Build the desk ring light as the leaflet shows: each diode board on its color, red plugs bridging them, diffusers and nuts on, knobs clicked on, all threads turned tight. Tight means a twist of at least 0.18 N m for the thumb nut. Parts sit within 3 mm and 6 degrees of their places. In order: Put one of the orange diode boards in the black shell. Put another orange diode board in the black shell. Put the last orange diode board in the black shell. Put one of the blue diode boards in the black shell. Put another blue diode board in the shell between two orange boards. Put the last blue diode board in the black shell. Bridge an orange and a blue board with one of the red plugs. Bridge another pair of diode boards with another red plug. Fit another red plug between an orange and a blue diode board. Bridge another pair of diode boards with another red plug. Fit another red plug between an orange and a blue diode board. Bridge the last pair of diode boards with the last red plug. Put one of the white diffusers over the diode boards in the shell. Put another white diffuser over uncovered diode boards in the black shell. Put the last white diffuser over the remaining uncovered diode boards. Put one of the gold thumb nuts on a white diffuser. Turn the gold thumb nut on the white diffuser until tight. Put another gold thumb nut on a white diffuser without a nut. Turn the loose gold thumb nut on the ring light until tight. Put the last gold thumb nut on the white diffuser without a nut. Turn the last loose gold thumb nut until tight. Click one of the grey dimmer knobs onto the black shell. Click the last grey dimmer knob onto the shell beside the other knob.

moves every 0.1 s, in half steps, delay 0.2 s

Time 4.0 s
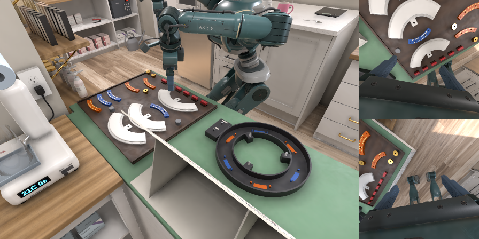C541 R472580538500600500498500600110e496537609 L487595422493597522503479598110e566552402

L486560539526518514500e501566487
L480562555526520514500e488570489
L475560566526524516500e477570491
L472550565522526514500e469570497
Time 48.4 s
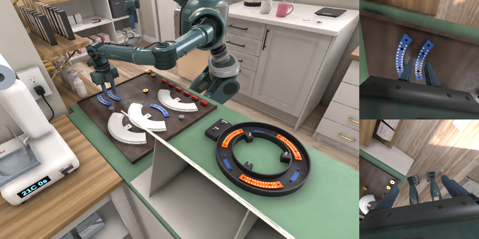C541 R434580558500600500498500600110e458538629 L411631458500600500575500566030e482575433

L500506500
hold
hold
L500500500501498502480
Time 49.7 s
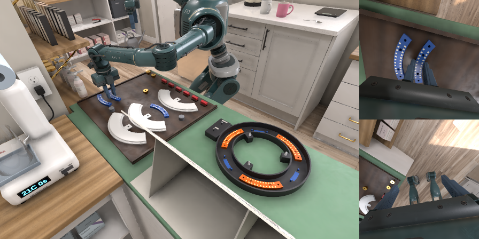C541 R434580558500600500498500600110e458538629 L411630458500600500575500566020e482575433

L555452453500506500500e555480467
L577474435500508500500e578492458
L589492424499510498500e594504457
L594498421499510498500e602504464
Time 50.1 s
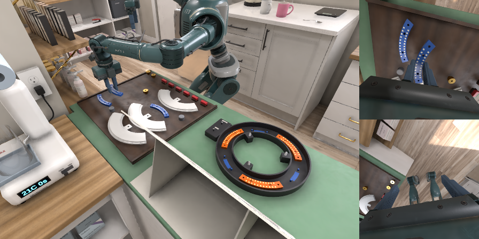C541 R434580558500600500498500600110e458538629 L422621449499600500578501563020e494572426

L595500420500512500500
L594500421500512500500
L594500421499510498500
L594500421499510498500
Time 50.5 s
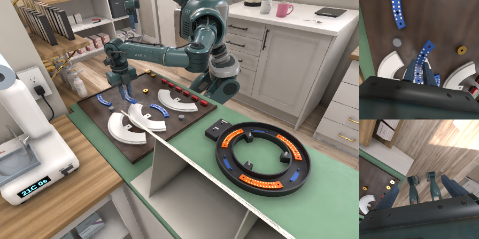C541 R434580558500600500498500600110e458538629 L442620432499600500583501556020e516573419

L594500421500510500500
L593500419500510500500
L594500418499512498500
L593498419499512498500
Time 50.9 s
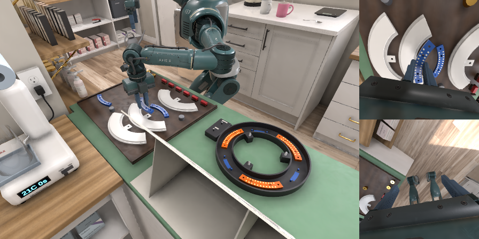C541 R434580558500600500498500600110e458538629 L462620414499600500587501550020e537575419

L594498418499510498500
L595500420499510498500e562508520
L594500421499512498500e555512520
L593500419500512500500
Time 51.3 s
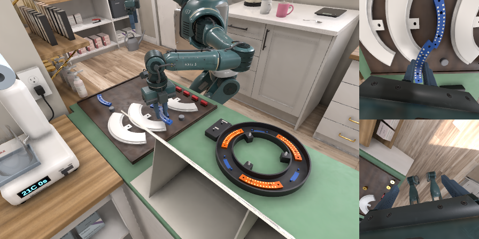C541 R434580558500600500498500600110e458538629 L484620395500600500591500541020e552575423

L594500418500510500500
L594500418497510499500
L593498419497510499500
L594498418499512498500
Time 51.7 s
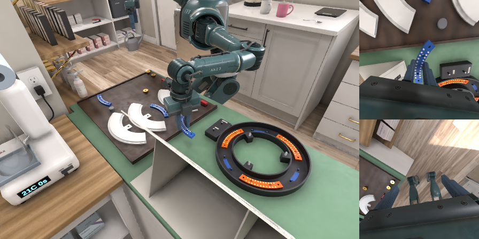C541 R434580558500600500498500600110e458538629 L502620380499600500594500535020e561576426

L594500418499512498500
L591504421497510499500e493502497
L581516430497510499500
L565528443499508498500
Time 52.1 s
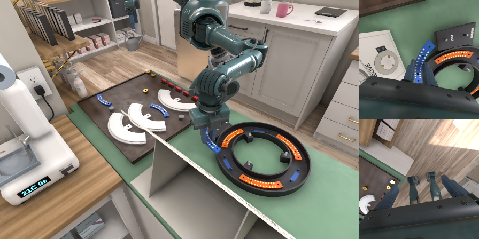C541 R434580558500600500498500600110e458538629 L522621363499600501596501528020e561575426

L540532463
L515530483497502499500
L502518496
hold
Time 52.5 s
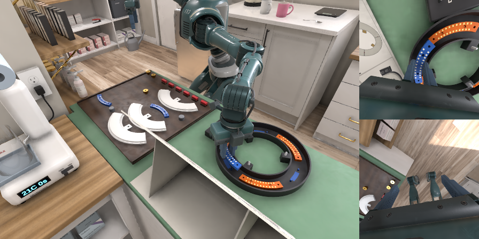C541 R434580558500600500498500600110e458538629 L531627355500600500597500524020e558576425

hold
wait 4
L501504497
L501510494502500499500
L502518496
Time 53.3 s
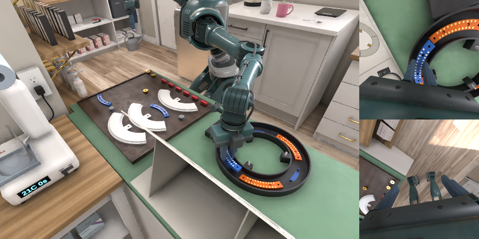C541 R434580558500600500498500600110e458538629 L531628355500600500597501524020e559577425

L499522498
L500522500
L500516500
L500514500
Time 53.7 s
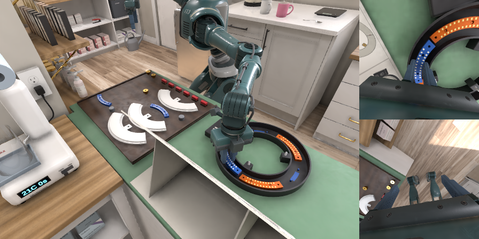C541 R434580558500600500498500600110e458538629 L531632354500600500597500524020e557578425

L500512500
L500508500
hold
hold
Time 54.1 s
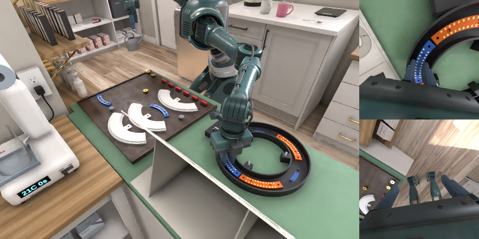C541 R434580558500600500498500600110e458538629 L531634354500600501597500524020e557578425

L500500500500500500500
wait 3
L500500500500500500510
L500500500500500500505
hold
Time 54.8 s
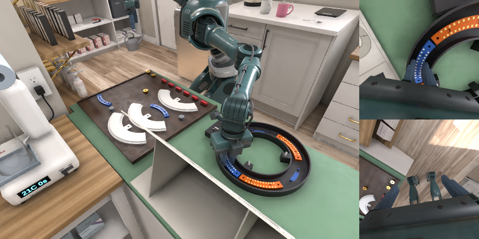C541 R434580558500600500498500600110e458538629 L531634354500600501597500524024e557578425

hold
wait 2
L500488500
L498472501499498498500
L492448506
